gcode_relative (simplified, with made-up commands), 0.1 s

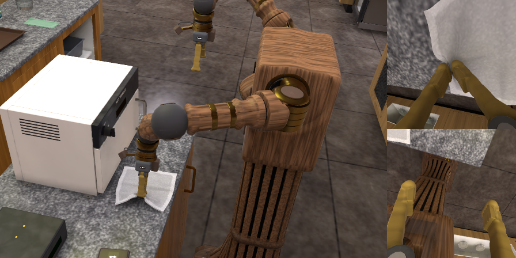R 340 -98 374, 0 0 -100, 0 -100 0, 100. L 439 263 46, 0 34 -94, 7 -94 -34, 2. Camera 158 1184 1007, 11 -80 -58, -98 -19 8

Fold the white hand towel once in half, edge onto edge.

T2 G91 G1 X0.9 Y-8.4 Z1.4 A4.9 B0.2 C0.1 S5.0
